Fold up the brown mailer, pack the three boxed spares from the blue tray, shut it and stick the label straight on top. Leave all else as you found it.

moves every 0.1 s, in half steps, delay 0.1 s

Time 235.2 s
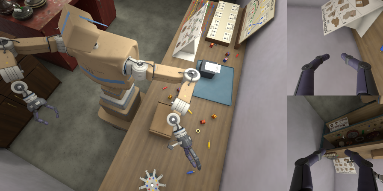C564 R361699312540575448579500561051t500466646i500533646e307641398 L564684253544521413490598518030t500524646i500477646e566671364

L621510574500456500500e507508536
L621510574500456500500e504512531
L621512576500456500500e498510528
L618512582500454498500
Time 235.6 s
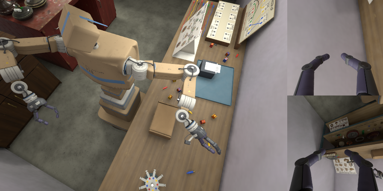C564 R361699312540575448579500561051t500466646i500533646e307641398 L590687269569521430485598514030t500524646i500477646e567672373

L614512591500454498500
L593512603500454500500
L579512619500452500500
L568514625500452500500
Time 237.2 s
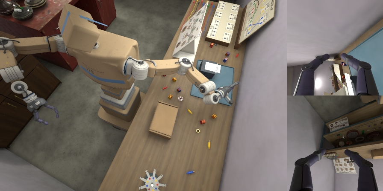C564 R361699312540575448579500561051t500466646i500533646e307641398 L648706373582521553482598489030t500524646i500477646e563684395

L518542618493452494500
L516542597486458489500e508506463
L512540578481464482500
L507536563480470479500
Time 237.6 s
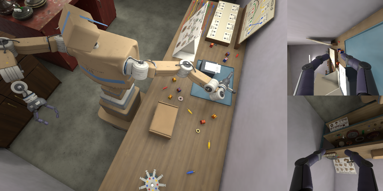C564 R361699312540575448579500561051t500466646i500533646e307641398 L652715396562521576493597478030t500524646i500477646e563685392

L503534554480472479500
L495530542485476485500
L486522528492482490500
L484514517497488495500
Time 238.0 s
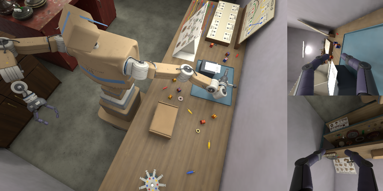C564 R361699312540575448579500561051t500466646i500533646e307641398 L651722407549523584510594468030t500524646i500477646e564688384

L487510512498492500500
L493504505
L495498503500498500500
L498496502
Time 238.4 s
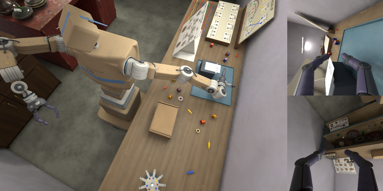C564 R361699312540575448579500561051t500466646i500533646e307641398 L649724408545524586513594467030t500524646i500477646e564689383

hold
hold
L493496505500498500500t500495500i500505500
L486496509500494500500
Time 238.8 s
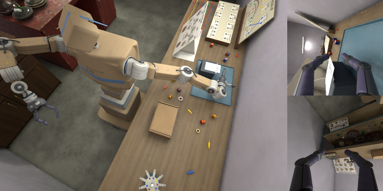C564 R361699312540575448579500561051t500466646i500533646e307641398 L649724408545523586513594468030t500524646i500477646e564689382

L477496514500488500500t500495500i500505500
L470496514500482500500t500495500i500505500
L470494514500484500500t500495500i500505500
L475494511500486500500t500495500i500505500
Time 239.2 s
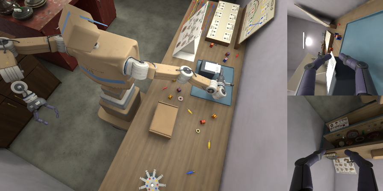C564 R361699312540575448579500561051t500466646i500533646e307641398 L644724410537523590516594469017t500517646i500484647e563690383

L483496511t500495500i500505500
Lt500495500i500505500
L497496504t500495500i500505500
L498496502t500495500i500505500
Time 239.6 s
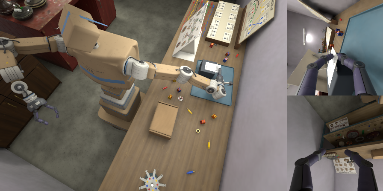C564 R361699312540575448579500561051t500466646i500533646e307641398 L642724412532523592518594470005t500510646i500489647e563690383

Lt500495500i500505500
Lt500499500i500502500
Lt500496498i500507497
Lt500493496i500512494
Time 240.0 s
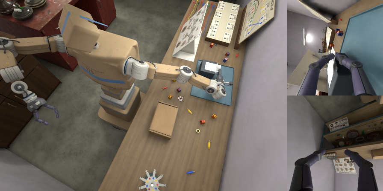C564 R361699312540575448579500561051t500466646i500533646e307641398 L641724411532523592518594470000t500507646i500492647e563690384

Lt500496497i500507496
Lt500495498i500508497
Lt500494498
L498490502i500508497
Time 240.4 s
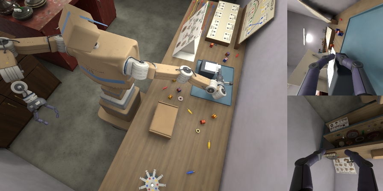C564 R361699312540575448579500561051t500466646i500533646e307641398 L641724412532523592518594470000t500507646i500493646e563690384

L498480502
L500462502502498500500i500509496
L500446502504498499500i500510496
L500432500511496496500i500508496
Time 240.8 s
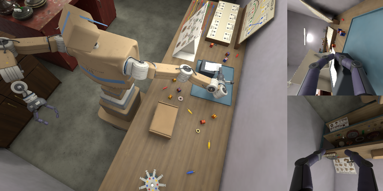C564 R361699312540575448579500561051t500466646i500533646e307641398 L641718412532522592518594471000t500506646i500493647e563689385

L499426504517496495500
L500432502517496495500t500496498i500507497
L500450502513496497500
L500472502
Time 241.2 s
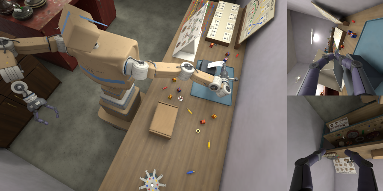C564 R361699312540575448579500561051t500466646i500533646e307641398 L641705412530512595521596481000t500506646i500493646e565684385

hold
hold
hold
R496498501500498500500t500512500i500489500 L504494493504508503500
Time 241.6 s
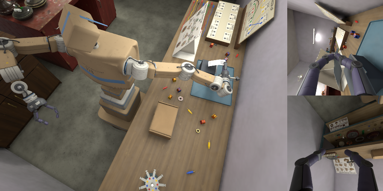C564 R361699312540575448579500561051t500466646i500533646e307641398 L642703412529511595521596483000t500506646i500493646e565683384

R494498501500494500500 L510488480506518509500
R490500498500492498500t500511500i500489500 L518482463509532516500
R487498495500490498500t500503499i500495499 L524478452510540520500
R485500495500488498500t500502500i500497500 L524474442512546523500
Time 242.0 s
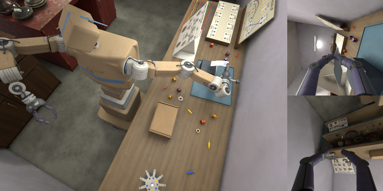C564 R360699312543575450577499564028t500478646i500522646e307641398 L645701406543509590511598485000t500506646i500493646e565682388

R487500495502486500500t500504499i500496499 L521472431512550523500
R487500495502486500500t500501500i500499501 L506468411511552517500i500508497
R487498495500486498500t500504499i500495499 L490464394506552509500t500494498i500510496
R485500495500488498500t500499501i500500501 L473460374503554505500t500493497i500511495
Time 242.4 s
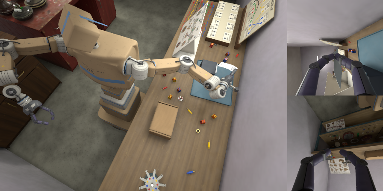C564 R357700310548576455570498571023t500480646i500520646e308642396 L648695389570510571493599492000t500506646i500493647e564680396

R485500495502488498500 L463458364500554500500t500492496i500513494e500502502
R485500495502486500500i500502501 L458460360498554498500t500491496i500514493e502504492
R487500495502486500500t500499500 L455464362498554500500t500490495i500516492e503504486
R487498495500488500500 L446470366500552500500e503508484
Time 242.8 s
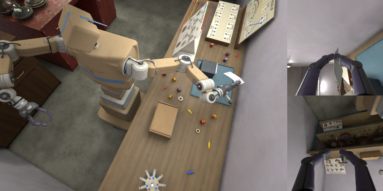C564 R354700309552576461563496578023t500480646i500519647e309642394 L641688359592510539490599496000t500505645i500493646e563680397

R487498495500488498500 L435476370500548500500e503512478
R485500495502486498500 L425480368500548500500e504518470
R485500493502486498500 L423482370498548500500e504514462
R487502495500488498500 L424484374498546500500
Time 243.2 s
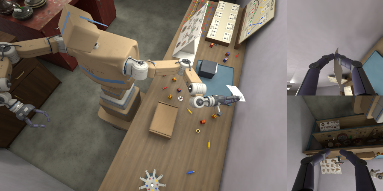C564 R352701307556576467555495583024t500479646i500520647e312642390 L628683331599510506490599500000t500505645i500493646e564683393

R487500495500488500500 L423482371498548500500
R487500495502488500500 L424482376500546500500
R487498495502488500500 L422482373500548500500
R488500498500490498500 L422484373500548500500
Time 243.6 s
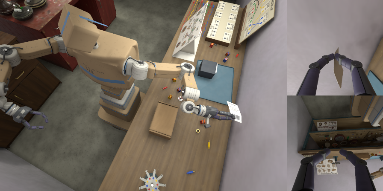C564 R349701306559576473547494588024t500479646i500520647e316642386 L612681304596510473490599503000t500505645i500493646e565683385

R492498500500492498500 L421484377500548502500
R494498501 L410484385500548502500
L398486399498546500500e503450458
L383488412498548500500e503452464
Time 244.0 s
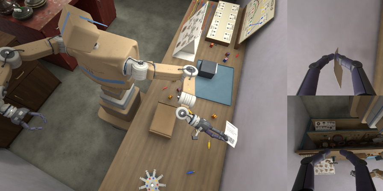C564 R348701305561576477543493590024t500479646i500520647e319643383 L595678278582511443491599506000t500505645i500493646e566677375

L373490422500548500500e500466463
L372488428500548500500
L366490425500548500500t500493497i500513494
L366490425500548502500t500491496i500515493
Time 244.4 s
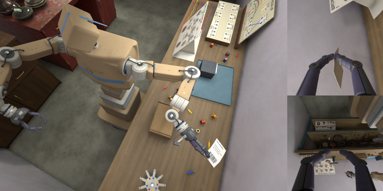C564 R348701305561576476543493590024t500479646i500520647e319643383 L568677260558510419494599509000t500505645i500493646e566670367

L370490428500548500500i500516492
L372490428500548500500t500491495
L372488428498548500500
L368490436498548500500
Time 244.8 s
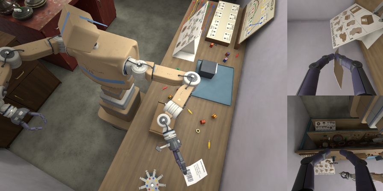C564 R348701305561576476543493590024t500479646i500520647e319643383 L541677244529511405497599511000t500505645i500493646e564668356

L365492449498550500500
L362494477498550502500
L358496503498550502500
L353500520498550500500
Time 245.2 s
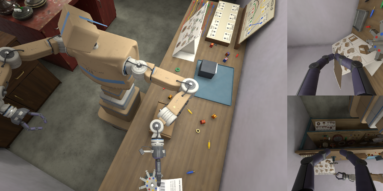C564 R348701305561576477543493590024t500479646i500520647e319642383 L511676235495510401500599510000t500505645i500494646e560667346

L354502525500550500500
L350502526500552500500
L349502528498552500500
L349502528498552502500e462504445
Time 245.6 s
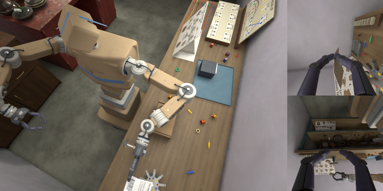C564 R348701305561576476543493590024t500479646i500520647e319642383 L480677240461510408504599509000t500505645i500494646e556668339

L352504526500552502500e453500439
L353504527500552500500e448498438
L355506531500552500500
L365510549502552502500
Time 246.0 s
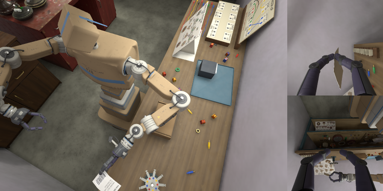C564 R348701305561576476543493590024t500479646i500520647e319643383 L449679245431509428506600507000t500505645i500494646e547669327

L377520570505552505500
L395526591509552506500
L405532603513554507500
L405536613515558507500e453518470
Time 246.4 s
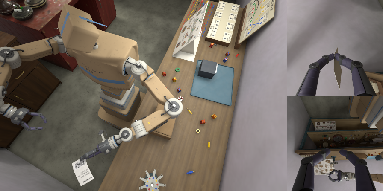C564 R348701305561576476543493590024t500479646i500520647e319642383 L424684261409509459506599510000t500505645i500494646e537671319

L405538611515556507500e440520465
L403538613513556507500t500492497i500513494e426524462
L405538611512556509500t500491496i500515493
L405538611514556509500t500492497i500513494
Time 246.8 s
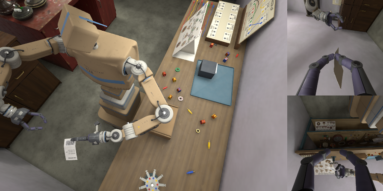C564 R348701305561576476543493590024t500479646i500520647e319643383 L404692285400506498506598517000t500506645i500493646e527675312

L408536606513552507500t500495498i500508497
L427526585509540504500t500497498i500507497
L448518561507528504500
L474508535504516501500
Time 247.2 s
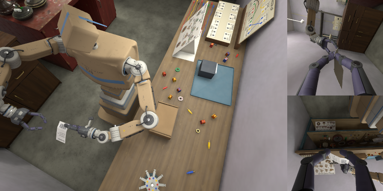C564 R348701305561576476543493590024t500479646i500520647e319642383 L387699305405501531508597523000t500506645i500493646e508683307

L493502513502506500500
L502498502
hold
hold
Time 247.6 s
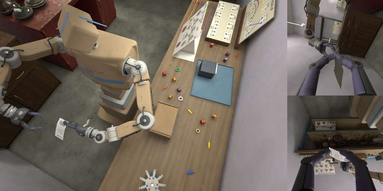C564 R348701305561576476543493590024t500479646i500520647e318642383 L385700308406499535509597525000t500506645i500493646e503685307

hold
hold
R503498505 L502496500
hold
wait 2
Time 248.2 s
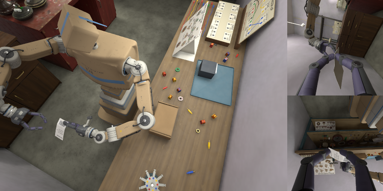C564 R348701305561576476543493590024t500479646i500520647e318642383 L385700307406500535509597525000t500506645i500493646e503685307

L502498502 B501499504
B503495515
B505490532
B508486548
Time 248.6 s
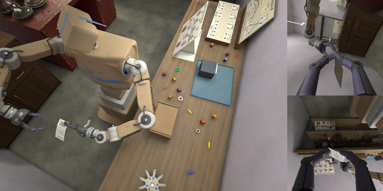C564 R350701303562576478541493591024t500479646i500520647e318642381 L386700306405499533508597525000t500506645i500493646e504685308

B511482560
B513480569
B513478573
R501496504 B513479571
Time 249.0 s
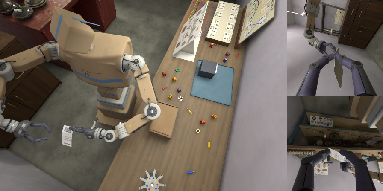C564 R361701288565576489524493597024t500479646i500520647e317642362 L397700298401500515504597526000t500506645i500493646e512685319

B511481563
B510485554
B506489537
B503494520
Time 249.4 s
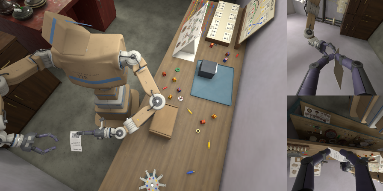C564 R375701277566576501507493599024t500479646i500520647e319642340 L409700292400500498499597526000t500506645i500493646e519685334

L501496504 B501498509
B502499512
B503497522
B505495535
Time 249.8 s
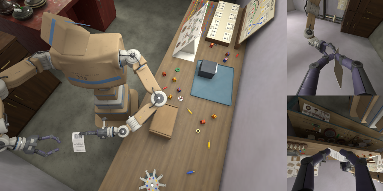C564 R380701275565576503503493600024t500479646i500520647e320642335 L413700291400500494498597526000t500506645i500493646e521685338

B507494547
B509494557
B510493566
B510492572
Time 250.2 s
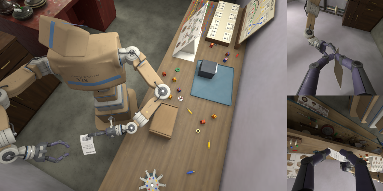C564 R396701268564576512489493599024t500479646i500520647e328642321 L426700289402500480494597526000t500506645i500493646e526685349

B511491578
B512491580
B512491582
B512490583
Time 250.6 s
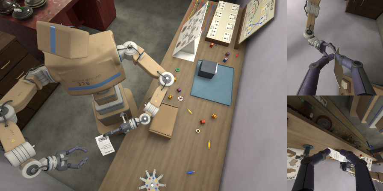C564 R424701263560576526467493594024t500479646i500520647e345642300 L449700290409500459489597524000t500506645i500493646e533685370

B512491580
B511491576
B510492569
B509493562
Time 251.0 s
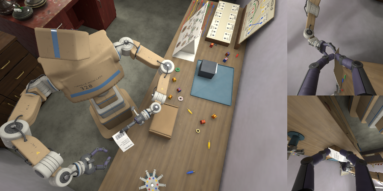C564 R452701264552576539447493585024t500479646i500520647e368642282 L470700296420500440484597521000t500506645i500493646e534685393

B508494553
B506495541
B504496531
B502498519
